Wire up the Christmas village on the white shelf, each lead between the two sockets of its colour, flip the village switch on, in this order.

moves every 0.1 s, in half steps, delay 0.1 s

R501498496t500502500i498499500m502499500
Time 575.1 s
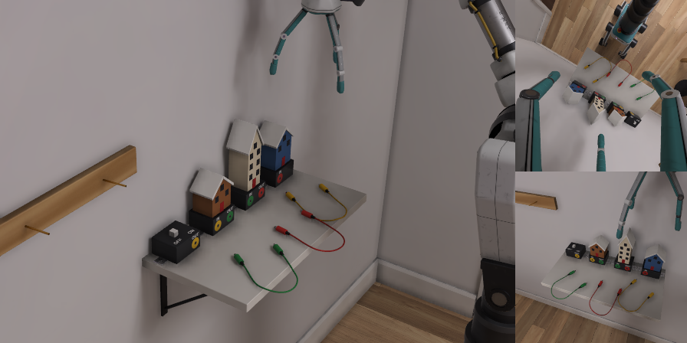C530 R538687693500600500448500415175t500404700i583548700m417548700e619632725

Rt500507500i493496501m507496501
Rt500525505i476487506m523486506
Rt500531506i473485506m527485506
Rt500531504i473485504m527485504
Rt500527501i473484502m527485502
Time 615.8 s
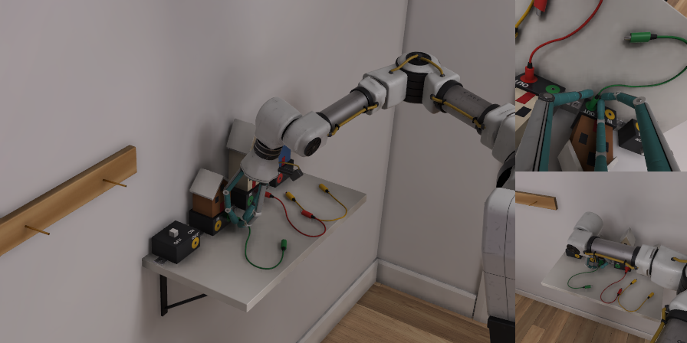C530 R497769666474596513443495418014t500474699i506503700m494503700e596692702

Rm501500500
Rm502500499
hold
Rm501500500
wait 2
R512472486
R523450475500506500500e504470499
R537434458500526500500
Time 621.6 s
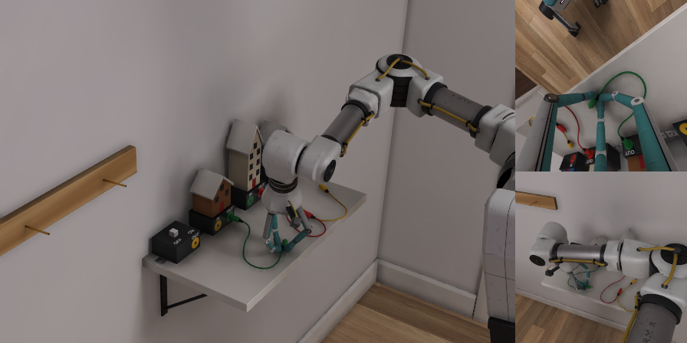C530 R520772646501596527402496518003t500484698i503500699m495502700e583689690

R500476498e506480501
R500466498t500507498i489495495m515492493e506478501
R500464498t500505499i491497497m513493495
R501472496
R500480498
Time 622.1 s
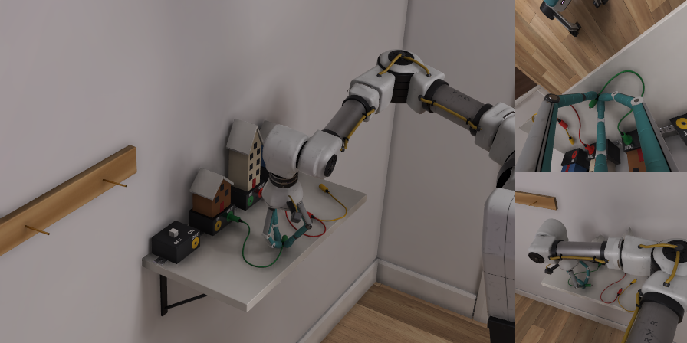C530 R520769646501596527402496518003t500484698i503499699m495503700e583686691

Rm513493494
hold
hold
hold
R501486511502484500500
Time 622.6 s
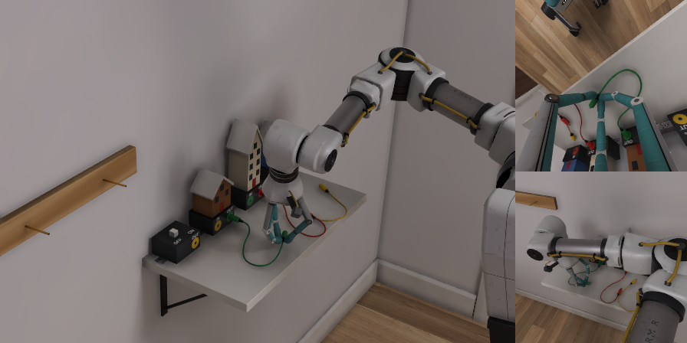C530 R520766646501596527402496518004t500484699i503500699m495503701e583685690

R504472526502470500500
R504466542502452500500
R505468555500442500500
R505478561500434500500
R506486565502430500500e573500555
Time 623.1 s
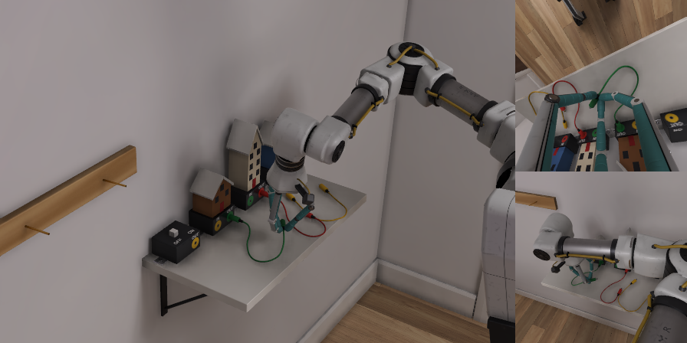C530 R520762652494596527400496493004t500484699i503500699m495503701e589684695

R506492565502430500500
R506496565502430500500
R504500565502430500500
R504506567502430500500
R499512570501430502500
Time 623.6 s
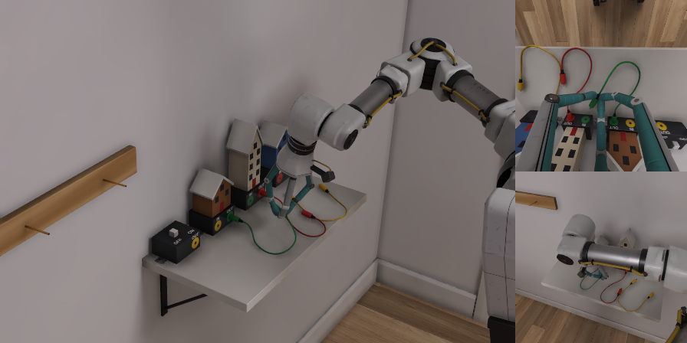C530 R520761665482596522414496449004t500484699i503500699m495503701e603685705

R493520570501432502500
R484530566502442500500e555526528
R475538558502456500500e533522516
R473532541502472500500e513518507
R477522527
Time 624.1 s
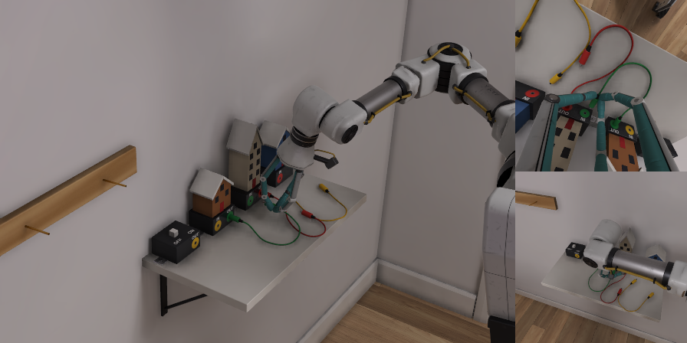C530 R517766678474596514440496420004t500484699i503500699m495503701e615689712

R482510514
R488504507
hold
hold
hold
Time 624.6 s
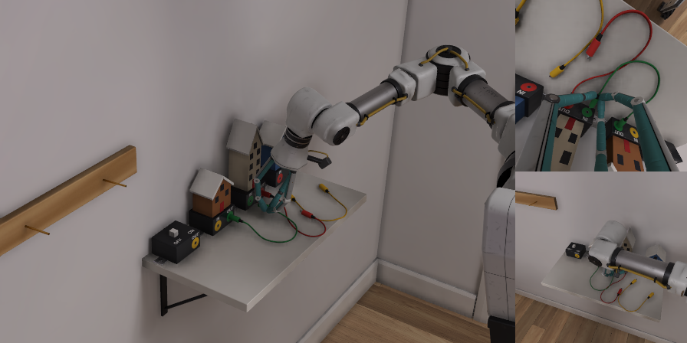C530 R514769681474596513444496417004t500484699i503500699m495503701e615691712

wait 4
R494496500498502500500
R488496505
R484496506498504500500
R484498506500502500500
R486496505
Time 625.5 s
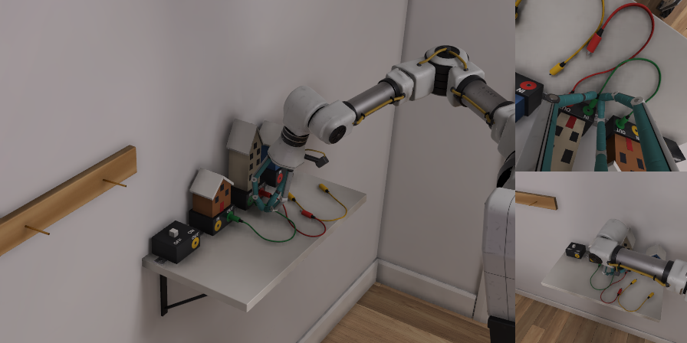C530 R512769682474596512443495418004t500484699i503500699m495503701e614691712

R488496505
R489496503
R491496504
R491496502
R489496503t500507498i488496496m514492494
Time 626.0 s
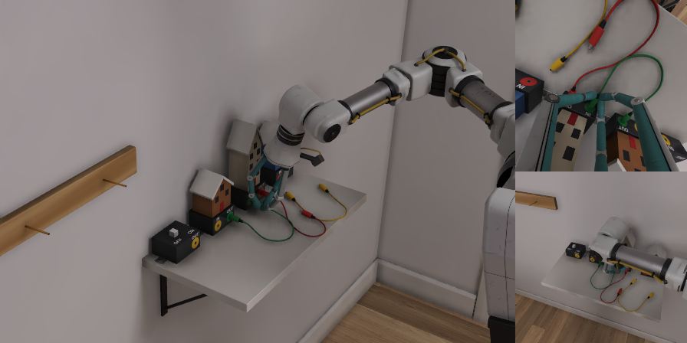C530 R510769683474596513442495418004t500484699i503499699m496503700e612691711

Rt500508498i487495495m515491493
Rt500509497i485494494m516490492
hold
hold
R493496504t500509497
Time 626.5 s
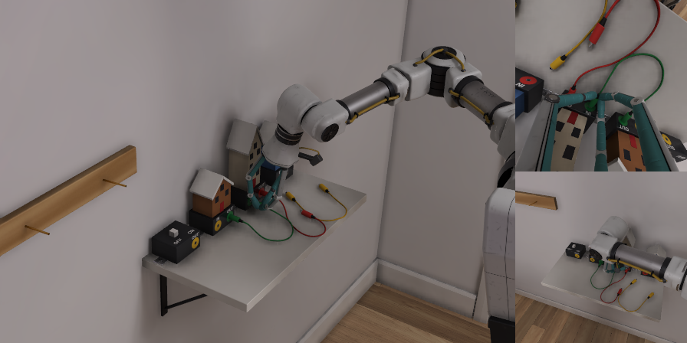C530 R509769683474596513442495418003t500484698i503499699m496502700e612691711

R490494506
R485494509
R484494508
R481494510
R479494509
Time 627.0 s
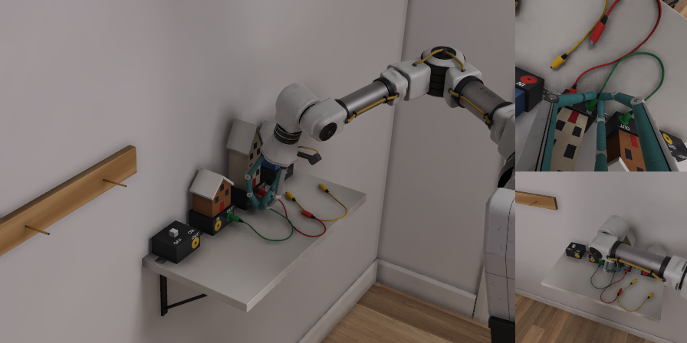C530 R508768684475596513442495419003t500484698i504499699m496502700e611691711

hold
hold
hold
R491494502m515491493
R499496498
R503496497
